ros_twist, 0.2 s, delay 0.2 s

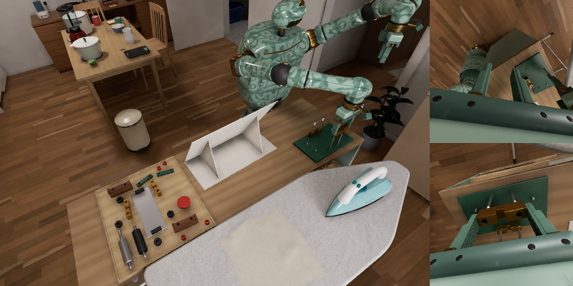R 632 -70 138, -1 -1 -100, 2 -100 1, 79. L 525 229 333, -1 -1 -100, 67 -74 0, 34. Base. Camera 1052 -903 889, -62 31 -72, 50 86 -6

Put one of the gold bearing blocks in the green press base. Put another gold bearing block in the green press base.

right_twist: {linear: {x: -0.001, y: 0.000, z: -0.026}, angular: {x: 0.00, y: 0.00, z: 0.00}}
right_gripper: {position: 0.069}
left_twist: {linear: {x: 0.000, y: 0.000, z: 0.000}, angular: {x: 0.00, y: 0.00, z: 0.00}}
left_gripper: {position: 0.034}
cmd_vel: {linear: {x: 0.000, y: 0.000}, angular: {z: 0.00}}
